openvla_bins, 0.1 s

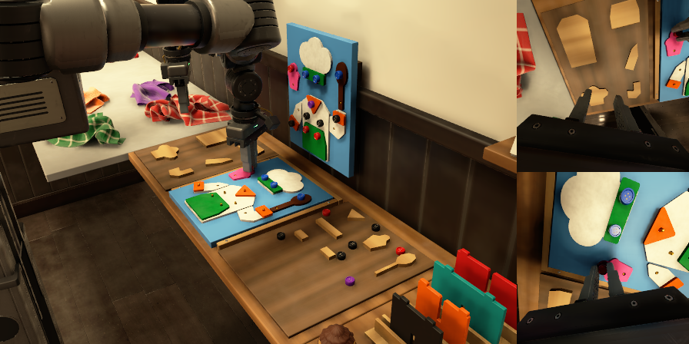R -20 -18 1226, 6 88 48, -50 44 -74, 16. L -191 -174 1301, 6 88 48, 6 48 -88, 41. Base. Camera 607, -6 -88 -48

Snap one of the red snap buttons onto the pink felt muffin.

128 128 128 128 128 128 0 128 128 128 128 128 128 94 128 128 128
